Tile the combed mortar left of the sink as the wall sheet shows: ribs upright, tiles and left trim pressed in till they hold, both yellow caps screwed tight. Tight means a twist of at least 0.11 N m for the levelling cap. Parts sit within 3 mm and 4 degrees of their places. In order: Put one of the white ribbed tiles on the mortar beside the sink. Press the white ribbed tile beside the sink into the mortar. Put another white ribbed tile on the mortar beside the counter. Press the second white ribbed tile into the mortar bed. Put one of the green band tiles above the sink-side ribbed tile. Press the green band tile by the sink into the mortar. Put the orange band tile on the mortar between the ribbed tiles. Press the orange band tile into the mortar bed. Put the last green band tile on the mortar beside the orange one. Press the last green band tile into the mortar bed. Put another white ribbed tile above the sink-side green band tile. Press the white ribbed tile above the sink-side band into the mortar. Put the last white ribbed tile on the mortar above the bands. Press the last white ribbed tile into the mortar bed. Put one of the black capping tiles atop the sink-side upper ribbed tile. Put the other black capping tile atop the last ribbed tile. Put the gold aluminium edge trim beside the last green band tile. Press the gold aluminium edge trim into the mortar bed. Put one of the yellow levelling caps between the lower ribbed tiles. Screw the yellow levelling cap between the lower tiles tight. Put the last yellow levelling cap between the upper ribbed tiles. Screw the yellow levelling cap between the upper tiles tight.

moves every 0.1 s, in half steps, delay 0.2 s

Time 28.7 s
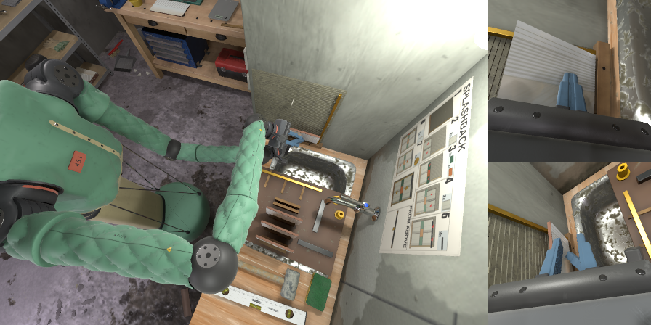C567 R538707354579561496465540415024e465628243 L548736373592511538490599496000e375754377

L504494520e520490511
L503494518e519490509
L505494517e521490508
L505496517
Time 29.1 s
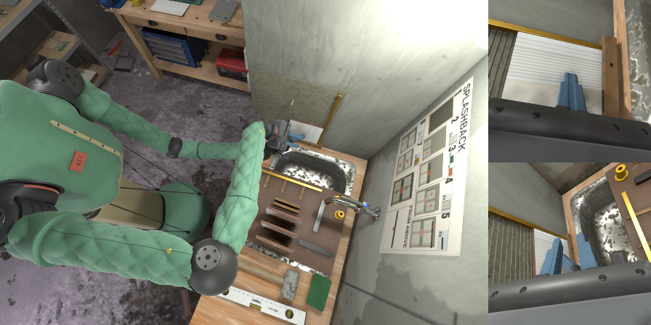C567 R538707354579561495465539415024e465628242 L550736377592511538490599496000e377754379

hold
hold
L503498516
hold
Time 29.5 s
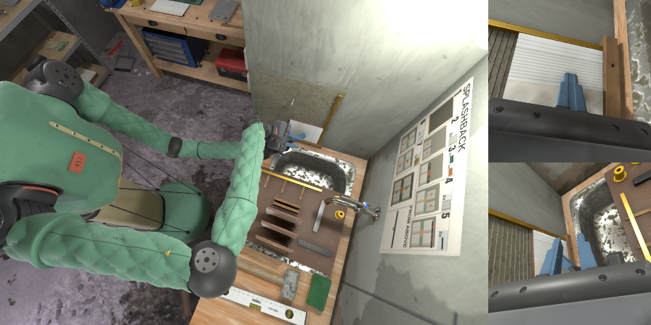C567 R538707353579561495465540415024e465628242 L550735377592511537490599496000e377754380

R498496505
hold
hold
R497498503
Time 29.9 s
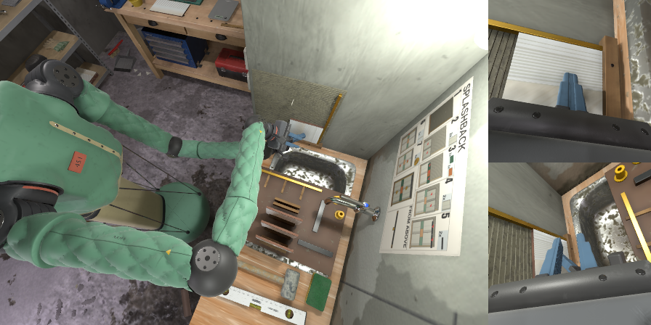C567 R538707354579561495465539415024e465628243 L550735377592511537490599496000e377754381

hold
R496498502500500500516 L501498517
R482498479496500502500 L477498501
R465496450491500504500 L445498482
R454494424487500506500 L414496472500502500500e442524492
R447492412485500506500 L395494479500506500500e426530514
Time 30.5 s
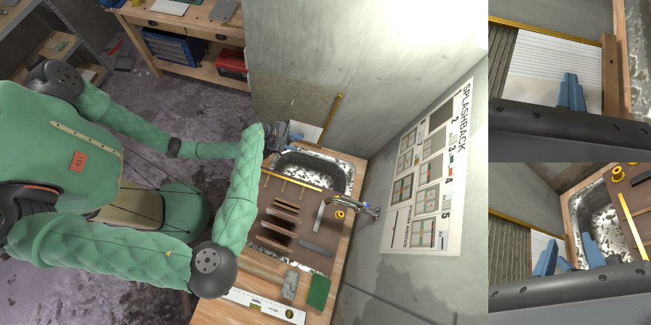C567 R536708351578562494464537414040e465628241 L547736377592511537490599496000e375754380

R446492410485500506500 L389496495500506500500e417530525
R446490410485500506500 L386500503500506500500e413528531
R450492413483500507500 L392500507500508500500e415522534
R450488413483500507500 L388504509499508503500e409518537
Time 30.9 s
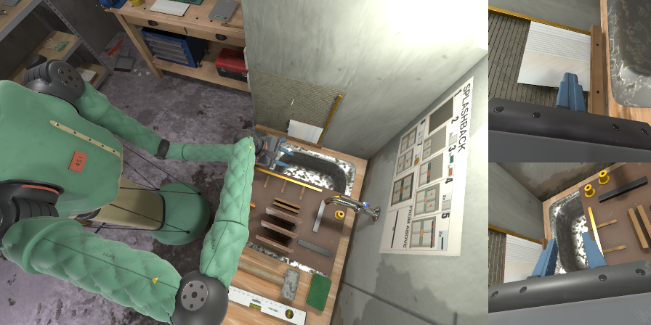C567 R525706332576564488464527411040e461623226 L524735373593512534489599496000e356762382

R450484413483502507500 L388500509499508503500e410514539
R448482414483502507500 L389500506500508500500e408510539
R449482411483500507500 L389500506500508500500e408506539
R451486412486500508500 L391500505500508500500e410500539
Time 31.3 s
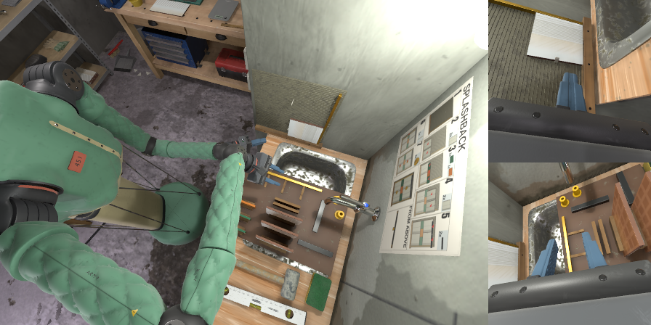C567 R514703312573565480462514408040e455617211 L500736374595513528487599496000e334766390

R465510413486502508500 L402500505500506500500e419498535
R485538424487502506500 L424500504498504501500e439496526
R502552449 L457502505e467496514
R513552475496500502500 L485500504500502500500e493498505
